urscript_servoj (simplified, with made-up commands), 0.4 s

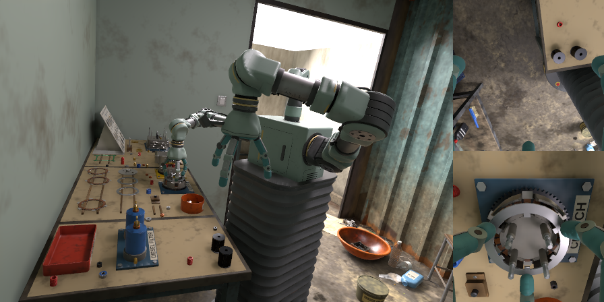R joints 98 97 -107 131 -128 101 53, 269 -452 71, -1 1 -100, -64 76 1, 80, tips 0 -49 146, 43 23 147, -42 22 147. L joints 123 37 -100 89 -108 125 -82, 495 215 343, 0 0 -100, 0 -100 0, 142, tips 0 82 147, 71 -41 147, -71 -41 147. Torso joints 390. Base. Camera 937 683 550, -63 -73 -24, -77 62 13
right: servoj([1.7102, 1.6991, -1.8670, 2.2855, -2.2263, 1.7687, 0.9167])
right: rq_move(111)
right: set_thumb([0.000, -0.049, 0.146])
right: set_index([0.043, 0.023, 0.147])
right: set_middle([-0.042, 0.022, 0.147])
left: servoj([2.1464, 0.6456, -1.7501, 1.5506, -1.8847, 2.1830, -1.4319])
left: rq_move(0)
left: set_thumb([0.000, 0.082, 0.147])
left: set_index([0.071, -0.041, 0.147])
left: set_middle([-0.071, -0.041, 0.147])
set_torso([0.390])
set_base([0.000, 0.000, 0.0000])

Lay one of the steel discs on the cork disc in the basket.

right: servoj([1.7058, 1.7090, -1.8783, 2.2884, -2.2221, 1.7365, 0.9249])
right: rq_move(138)
right: set_thumb([0.000, -0.038, 0.145])
right: set_index([0.021, 0.013, 0.142])
right: set_middle([-0.020, 0.012, 0.142])
set_base([0.000, 0.000, 0.0002])
